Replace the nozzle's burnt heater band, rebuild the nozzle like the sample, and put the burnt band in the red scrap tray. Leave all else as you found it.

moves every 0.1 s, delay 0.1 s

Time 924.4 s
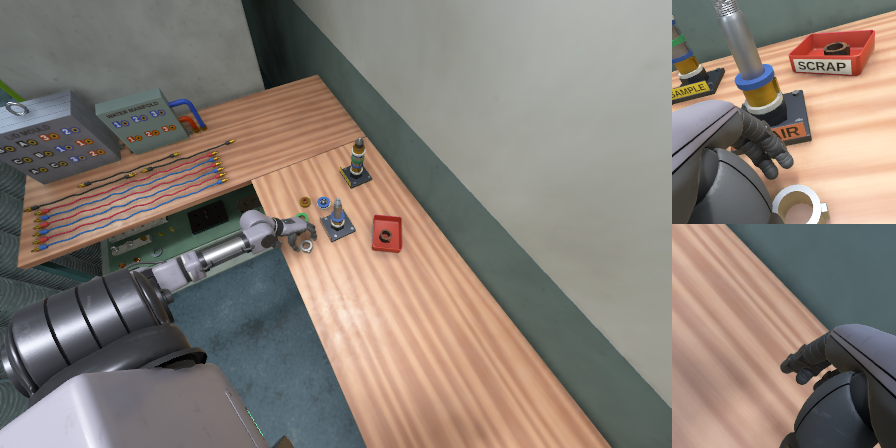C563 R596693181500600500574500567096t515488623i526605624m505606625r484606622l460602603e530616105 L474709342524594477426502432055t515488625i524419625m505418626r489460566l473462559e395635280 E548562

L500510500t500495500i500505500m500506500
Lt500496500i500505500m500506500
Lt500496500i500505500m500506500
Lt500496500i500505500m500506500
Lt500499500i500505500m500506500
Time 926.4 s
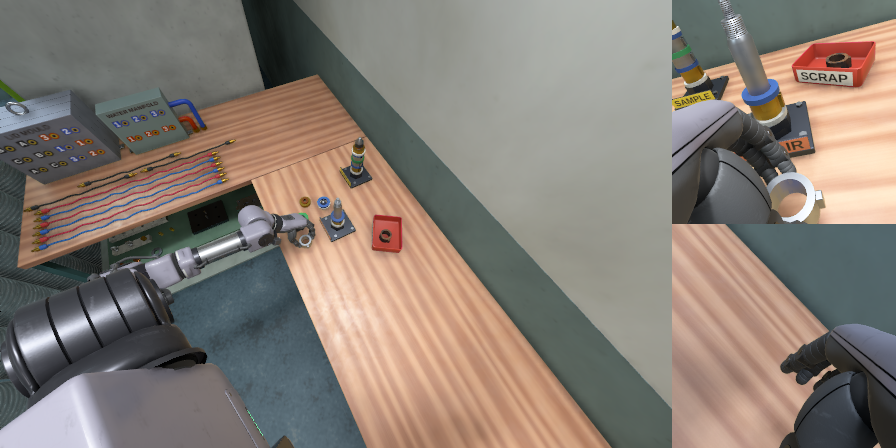C563 R596693181500600500574500567096t515488623i526605624m505606625r484606622l460602603e530616105 L475697343524594477427502432035t515480624i523429625m505429625r488458557l472461551e388628285 E548562

L522451517t505458483i498522493m500521491r500499499
L525452519
L525453520t505459484
L525454520m500522491
L526456521
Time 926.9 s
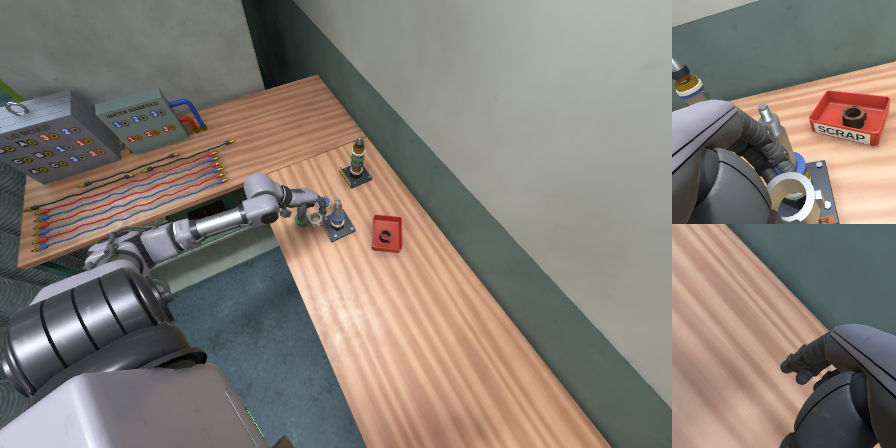C563 R596693181500600500574500567096t515488623i526605624m505606625r484606622l460602603e530616105 L487674352524594477427502432035t514479624i523429625m505429625r488457556l472460551e390622297 E548562

L528460522
L531472525
L531487525
L524500518
L513507509
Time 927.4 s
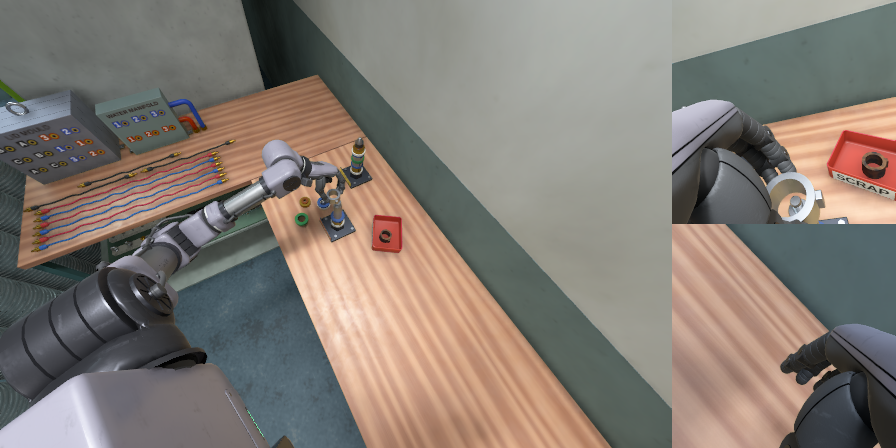C563 R596693181500600500574500567096t515488623i526605624m505606625r484606622l460602603e530616105 L503659364524594477426502432035t514479624i523429625m505429625r488457556l472460551e413631306 E548562

L504507503
L501503501
hold
hold
L500506500
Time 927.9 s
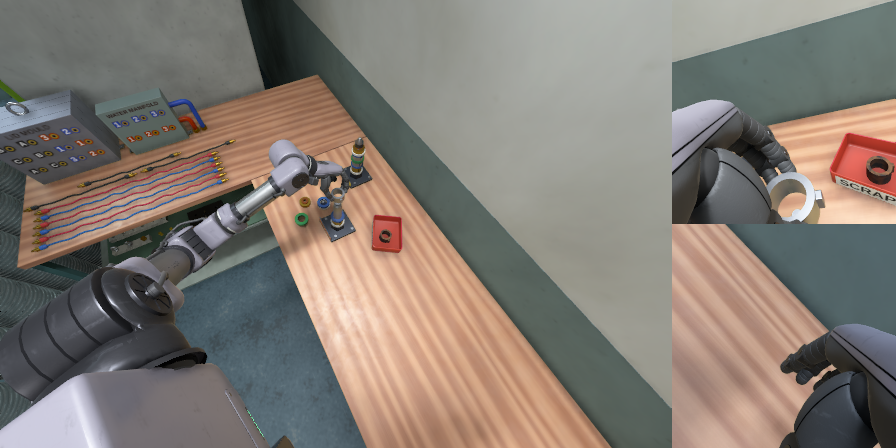C563 R596693181500600500574500567096t515488623i526605624m505606625r484606622l460602603e530616105 L504661365524594477426502432035t514479624i523429625m505429625r488457556l472460551e416633305 E548562

L500514499
L500522499
L500527499
L500526500
L500526500
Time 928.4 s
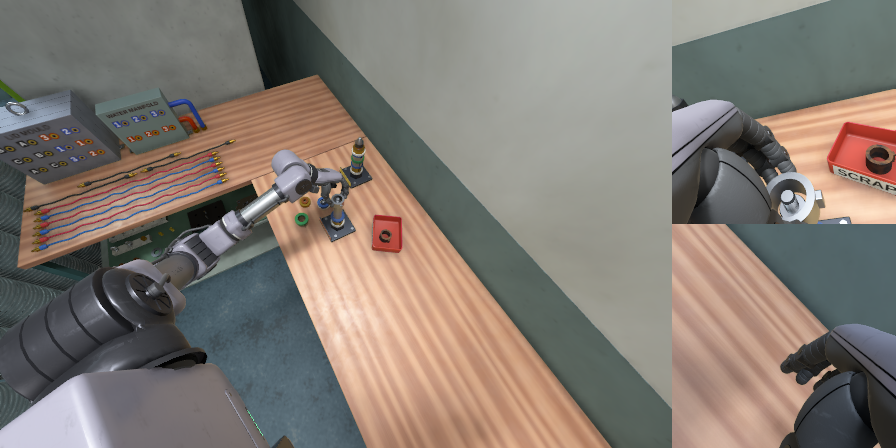C563 R596693181500600500574500567096t515488623i526605624m505606625r484606622l460602603e530616105 L504672365524594477426502432035t514479624i523429625m505429625r488457556l472460551e419637301 E548562

L500531500
L499538500
L500538499
L500531499
L500522500
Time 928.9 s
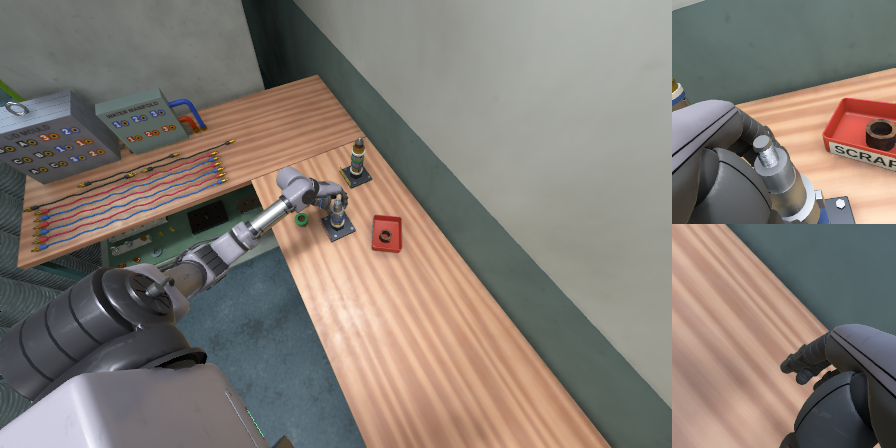C563 R596693181500600500574500567096t515488623i526605624m505606625r484606622l460602603e530616105 L504689365524594477426502432035t515479624i523429625m505430625r488457556l472460551e424641296 E548562

L500514500
L500505500
L499500499
hold
hold
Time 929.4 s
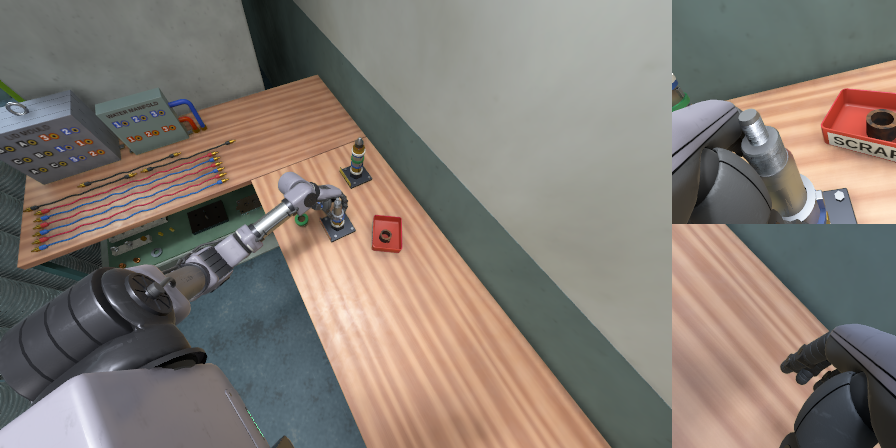C563 R596693181500600500574500567096t515488623i526605624m505606625r484606622l460602603e530616105 L504691365524594477427502432035t515480624i523429625m505430625r488457556l472460551e425642295 E548562

hold
Lt502478495i499511498m500511497
L500499500t500501500i500501500m500501500
Li500499500m500499500
hold
Lt500499500i500499500
L499499500t500500499m500499500
L497496503t500504500i500496500m500496500
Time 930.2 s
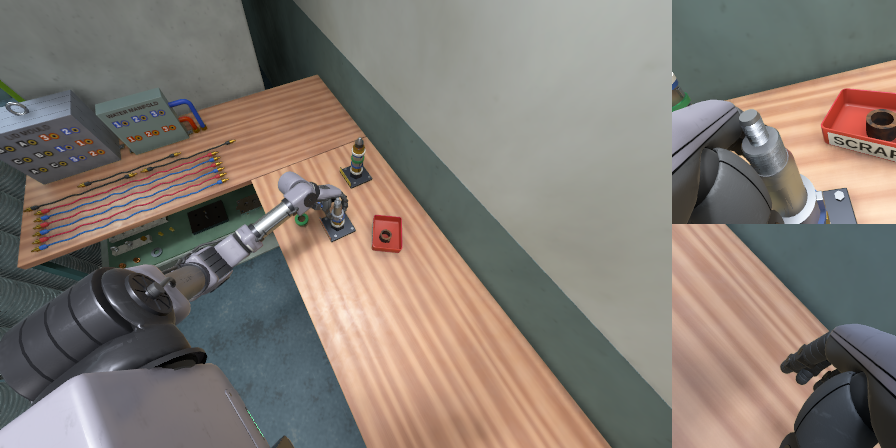C563 R596693181500600500574500567096t515488623i526605624m505606625r484606622l460602603e530616105 L504691365524594477427502432040t515482624i523427625m505428625r488457556l472460551e425641296 E548562

L493494507t500507500i501491500m500491500r500502505l500501504
L484493517t500508500i501488499m500489499r500501505l501503505
L474495523501500501500t500508500i501489500m500490500r500500506l501502506
L464503517505500504500i501494500r500501506l500501505
L457514505509500508500i500499500
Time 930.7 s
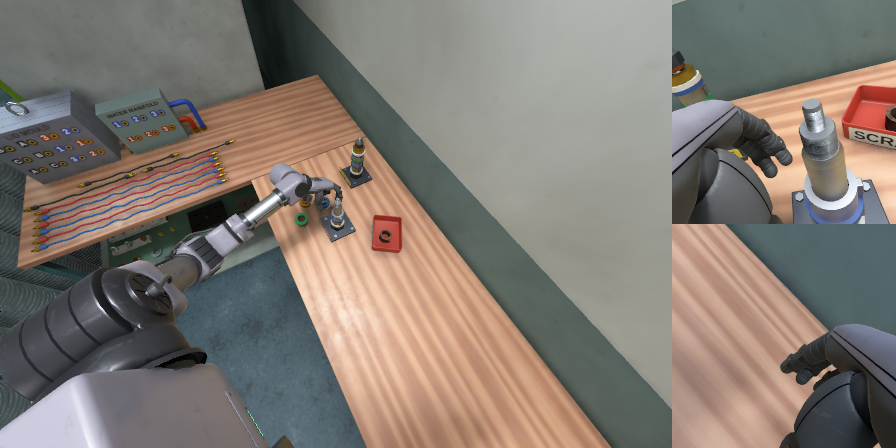C563 R596693181500600500574500567096t515488623i526605624m505606625r484606622l460602603e530616105 L493689373522595480426503432064t515492624i524413625m505414625r489459563l473462557e417636301 E548562

L455521494511500510500r500501503l500500502
L457523489512500511500i500501500
L461523488512500510500t501499500r500500501
L468522490510500509500
L480519494506500506500
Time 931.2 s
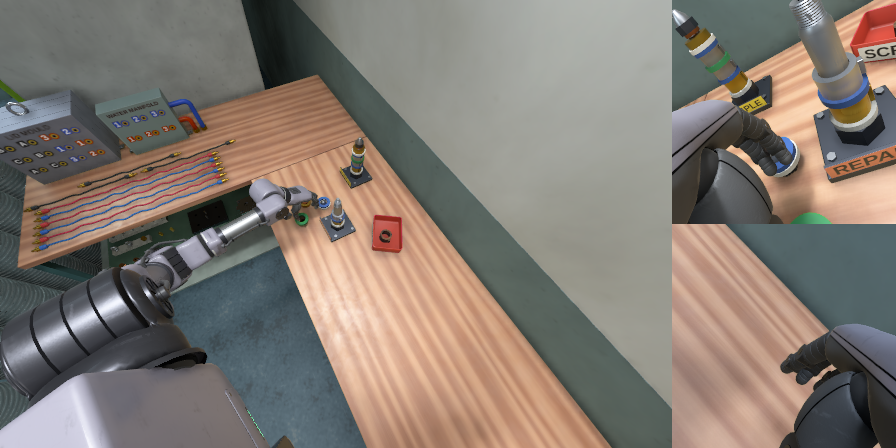C563 R596693181500600500574500567096t515488623i526605624m505606625r484606622l460602603e530616105 L471701369504600500426503433064t515493624i524414625m505414626r489460566l473462559e402635291 E548562

L492515497
L498508499
hold
hold
hold
L500507500t500498500i500502500m500502500
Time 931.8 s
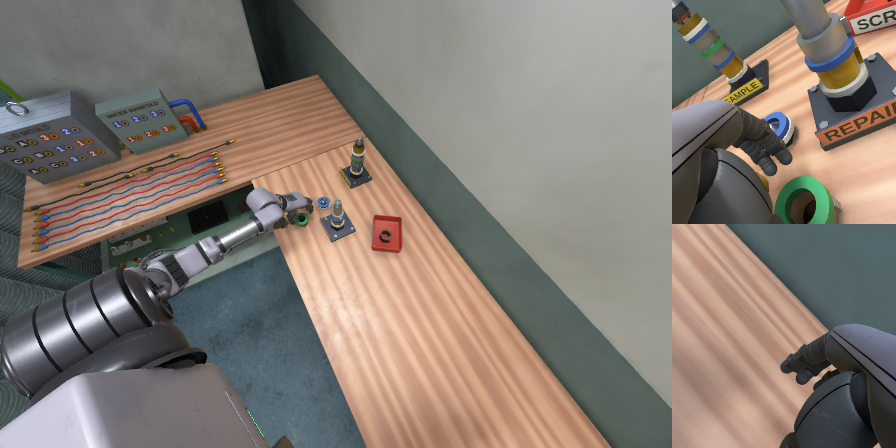C563 R596693181500600500574500567096t515488623i526605624m505606625r484606622l460602603e530616105 L468704369502600502426503433064t515493624i524414625m505414626r489460566l473462559e403636289 E548562

L500513500t500495500i500505500m500505500
L500512500t500495500m500505500
L500507500t500495500i500505500m500505500
L500504500t500496500i500505500m500505500
Lt500496500i500505500m500505500
